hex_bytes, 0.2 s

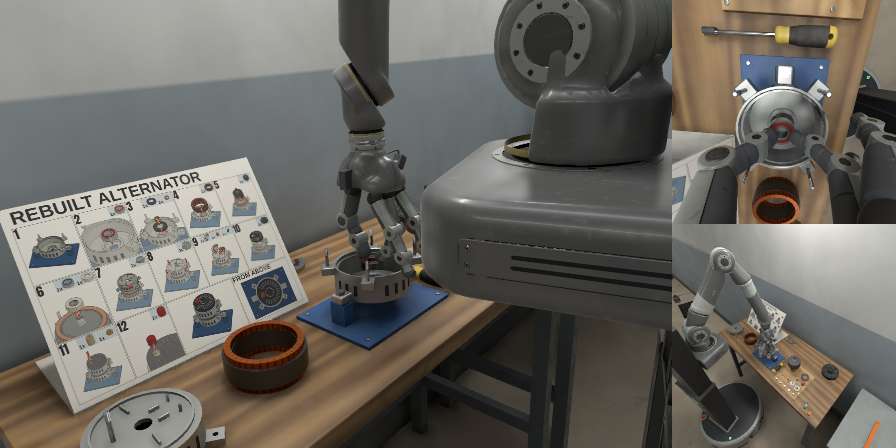R 42 325 830, 1 100 -1, 72 -1 -69, 15, tips 0 -20 176, 30 95 176, 0 18 178, -30 98 175. Base. Camera 433, -2 31 95, 100 7 0

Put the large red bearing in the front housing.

8017FE85D800800800FFB800800800800800800800800800800800800800800800
